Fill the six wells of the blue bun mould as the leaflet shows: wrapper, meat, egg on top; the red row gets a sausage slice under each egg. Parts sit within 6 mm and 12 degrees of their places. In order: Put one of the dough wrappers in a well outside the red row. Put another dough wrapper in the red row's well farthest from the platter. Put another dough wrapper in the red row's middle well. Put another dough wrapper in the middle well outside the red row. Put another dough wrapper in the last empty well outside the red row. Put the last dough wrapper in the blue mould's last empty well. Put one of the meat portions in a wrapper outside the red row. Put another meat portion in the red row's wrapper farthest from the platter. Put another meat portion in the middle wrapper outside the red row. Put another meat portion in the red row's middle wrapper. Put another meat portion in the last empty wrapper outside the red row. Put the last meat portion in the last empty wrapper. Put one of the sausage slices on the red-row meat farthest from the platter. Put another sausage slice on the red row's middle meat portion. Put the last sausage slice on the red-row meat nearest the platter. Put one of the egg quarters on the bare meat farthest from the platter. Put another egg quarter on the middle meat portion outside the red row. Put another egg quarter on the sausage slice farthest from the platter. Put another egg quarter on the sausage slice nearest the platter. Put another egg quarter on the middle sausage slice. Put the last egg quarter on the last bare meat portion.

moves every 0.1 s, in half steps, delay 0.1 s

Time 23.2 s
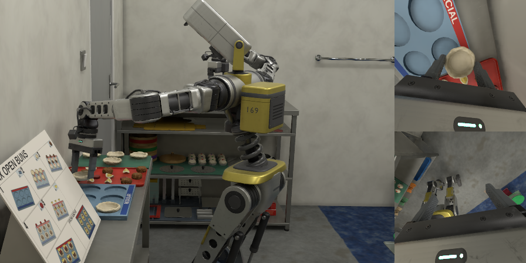C512 R523580816500600500552500585110e581555846 L406633657490598486416500555065e465567618

L516500391
L516502391e564512473
L516502391e561514478
L518502390e555508482
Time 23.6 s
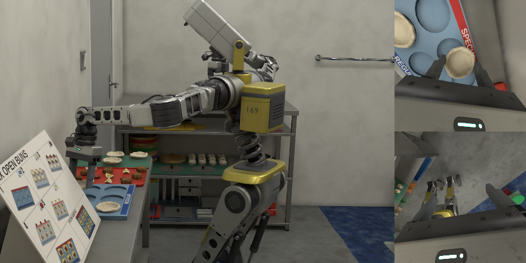C512 R523580816500600500552500585110e581555846 L410634633490598486416500555065e480569610

L516500395e547504487
L512500419e531504492
Re502494500 L508500447e516506495
L504500476
